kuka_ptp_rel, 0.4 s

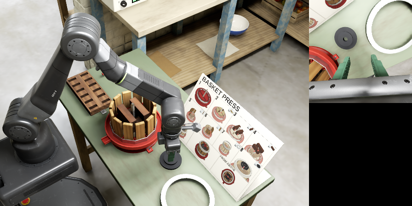R joints 34 42 84 0 54 -8, 450 -336 156, 0 1 -100, -43 -90 -1, 48. Torso joints 480. Base. Camera -5 -865 1210, 39 54 -75, 82 -58 1

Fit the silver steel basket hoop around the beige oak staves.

PTP_REL {A1 2.62, A2 10.69, A3 -5.77, A4 -0.07, A5 -5.02, A6 -11.52}
